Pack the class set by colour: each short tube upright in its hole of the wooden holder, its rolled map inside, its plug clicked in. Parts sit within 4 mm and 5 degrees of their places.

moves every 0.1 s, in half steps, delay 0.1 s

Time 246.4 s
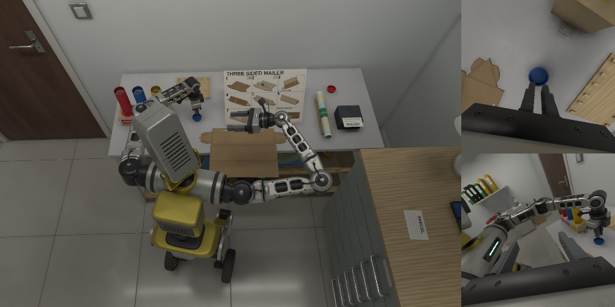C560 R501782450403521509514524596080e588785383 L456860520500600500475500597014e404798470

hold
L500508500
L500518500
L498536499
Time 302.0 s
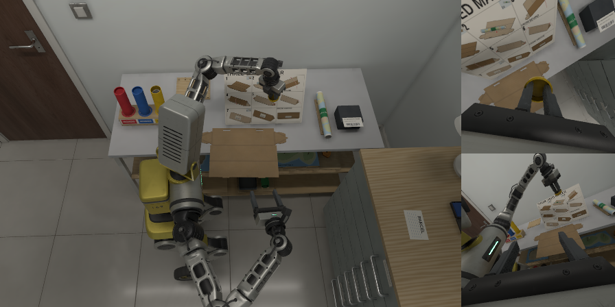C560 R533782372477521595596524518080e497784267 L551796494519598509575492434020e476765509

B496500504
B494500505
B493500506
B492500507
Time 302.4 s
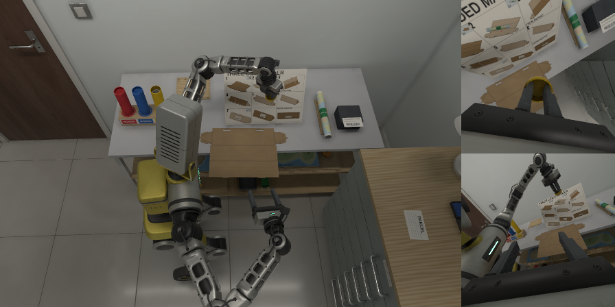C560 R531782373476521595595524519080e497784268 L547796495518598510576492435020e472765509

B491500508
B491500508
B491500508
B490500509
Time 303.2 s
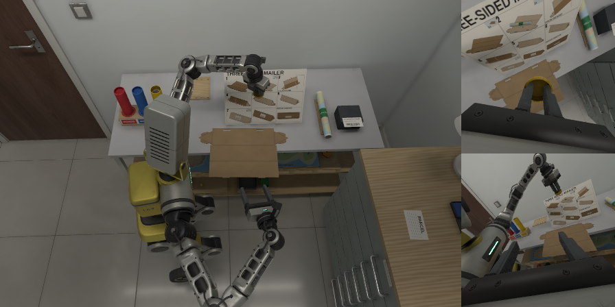C560 R523782376471521593594524524080e495784269 L533796499518598511579492439020e457765509

B491500508
B492500507
B493500507
B493500506
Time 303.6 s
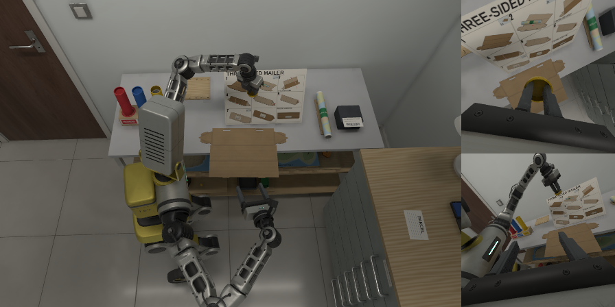C560 R520782377469521593594524526080e494784270 L527796500518598511580492441020e450765509

B494500505
B496500504
B498500503
hold
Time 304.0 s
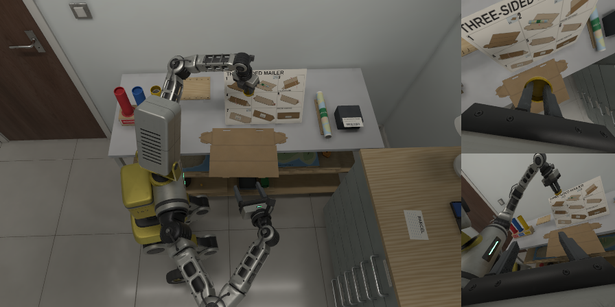C560 R518782378467521592593524528080e493784270 L523796501518598511581492442020e447765508

B499500500
B498500501
B497500502
B496500503
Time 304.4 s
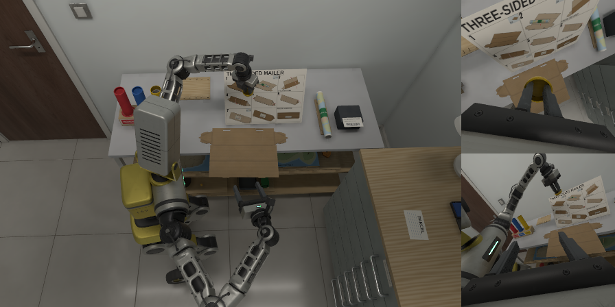C560 R517782378467521592593524528080e493784270 L522796501517598511581492442020e445765508

B495500504
B494499506
B493499507
L500500500 B492500507
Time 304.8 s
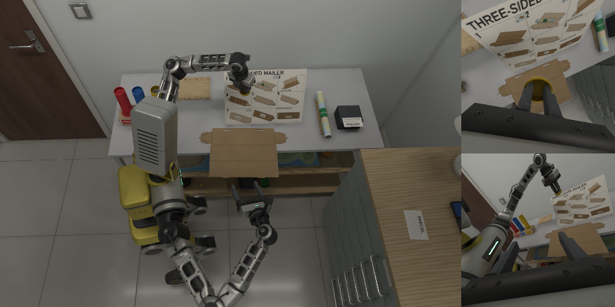C560 R515782378466521592593524530080e493784270 L518796502517598512582492444020e441765508

B491501508
B491500508
B491500509
B490500509
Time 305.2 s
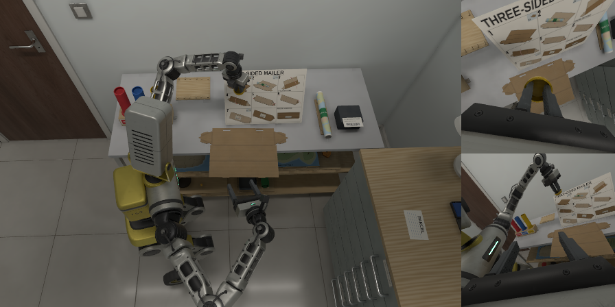C560 R511782380463521591592524532080e492784271 L511796503517598512584492446020e434765507

B489500509
B490500509
B490500509
B491500509
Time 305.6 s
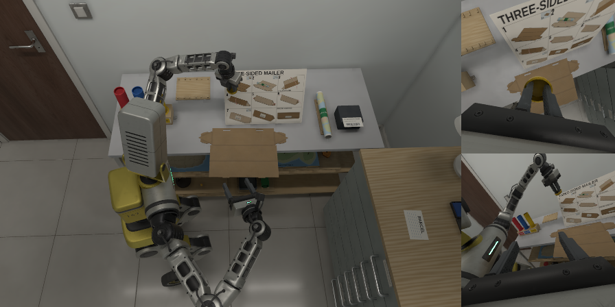C560 R507782381461521590591524534080e490784272 L503796504517598513585492448020e426765506

B491500508
B492500507
B493500506
B494500506
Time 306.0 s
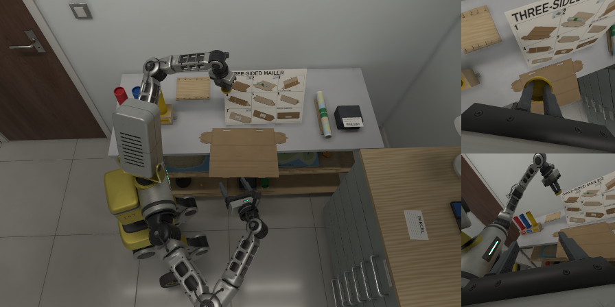C560 R503782382459521589590524537080e489784273 L497796505516598513586492450020e420765505

B495500505
B496500504
B497500502
hold
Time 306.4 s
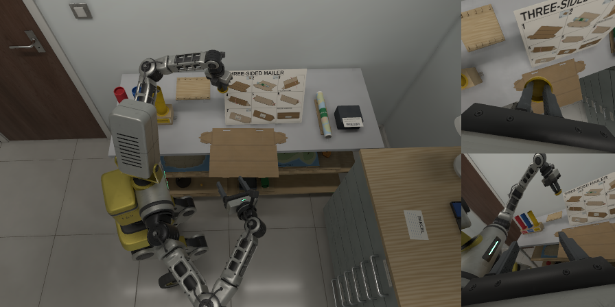C560 R501782382458521588590524538080e489784273 L493796506516598513587492451020e416765504

B499500501
hold
B498500502
B496500504
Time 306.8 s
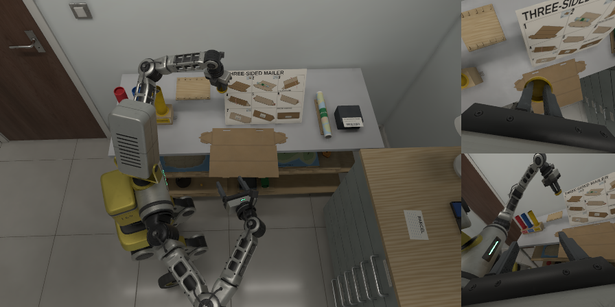C560 R501782383457521588589524538080e489784273 L492796506516598513587492452020e415765504

B494499505
B493499506
B493500506
B492501507
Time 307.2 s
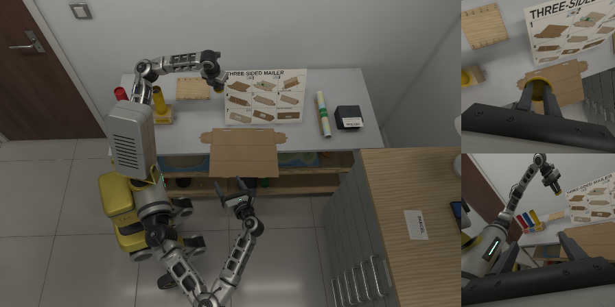C560 R498782383456521587589524540080e488784273 L488796506516598513588492453020e411765503

B491500508
B490500509
B490500509
B490500509
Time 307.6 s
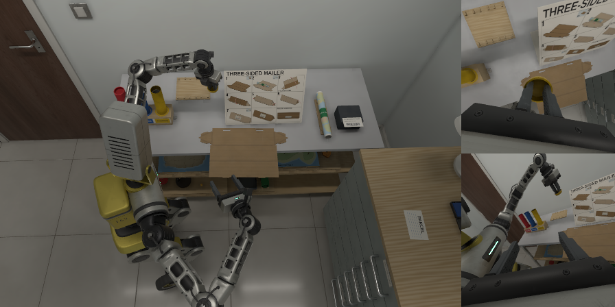C560 R494782384453521586588524542080e487784274 L480796506516598514589492455020e403765502

B490500509
B490500509
B490500509
B491500508
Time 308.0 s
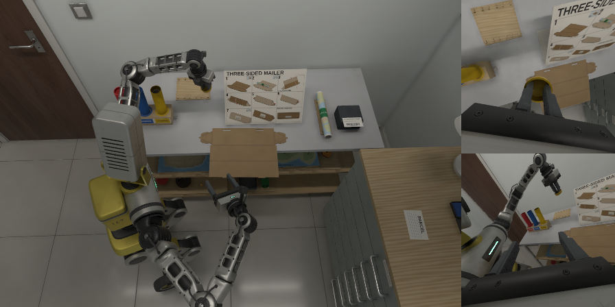C560 R490782384451521585586524544080e485784274 L472796507515598514590492458020e396765500

B492500508
B492500507
B493500506
B494500505
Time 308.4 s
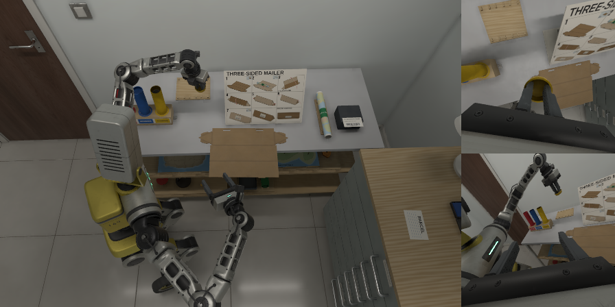C560 R486782385449521584586523546080e484784275 L466796507515598515591492460020e390765498

B495500504
B497500503
B498500502
hold
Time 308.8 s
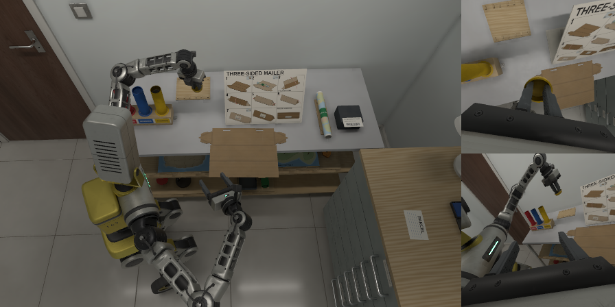C560 R485782385448521583585524547080e484784275 L463796507515598515592492461020e387765497

B495500504
B491499509
B491499508
B496500508
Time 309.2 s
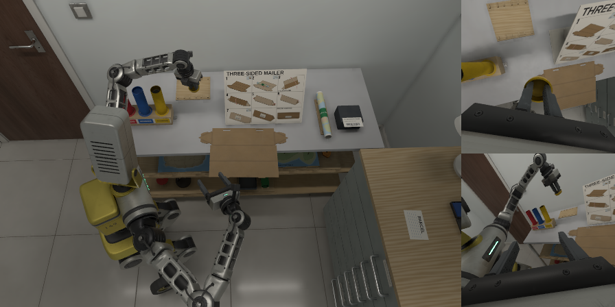C560 R482782385447521582584523549080e483784275 L458795506515598515592492463020e382765496

B500501517
L500502503 B500500533
B500500548
R497500500 B499500559
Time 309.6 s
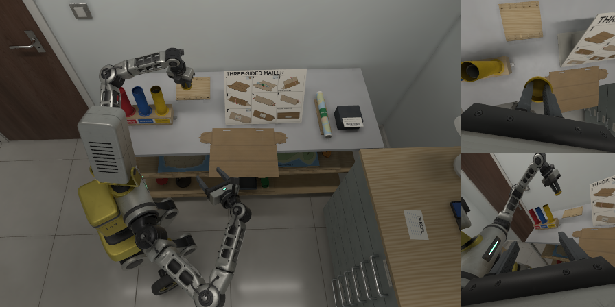C560 R480782393439521577579523556080e492784284 L445796512513598516596492472020e370765494

R500500503 L499500502 B499500564
R499500502 B499500563
B500500556
B500500545
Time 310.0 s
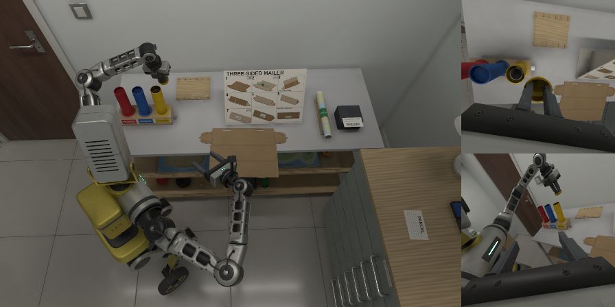C560 R474782409426521564567524570080e506784304 L417796519510598518599492490020e347765487

B500500530
R501500498 B499500513
R502500497 L503500500
hold
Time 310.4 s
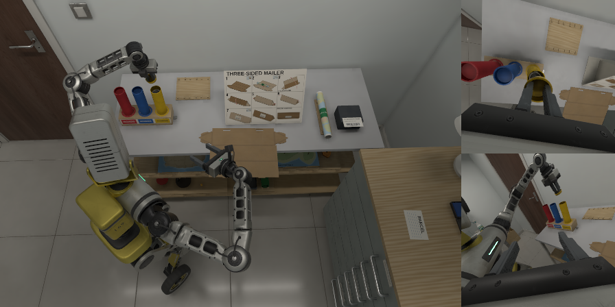C560 R471782413422521559563524574080e510784310 L409796520509598519600492496020e340765484

hold
hold
hold
hold
L502512501
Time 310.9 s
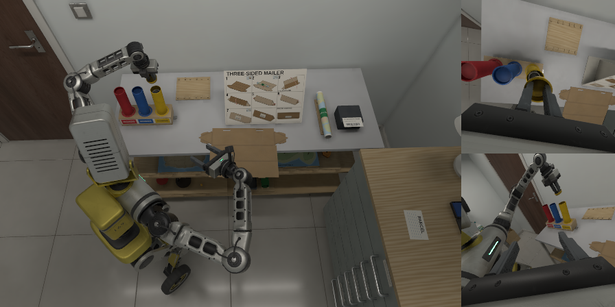C560 R472782413422521560563524574080e510784310 L409796520509598519600492496020e341765484

L502526504500498500500
L503546507
L503560507498498499500
L502552504
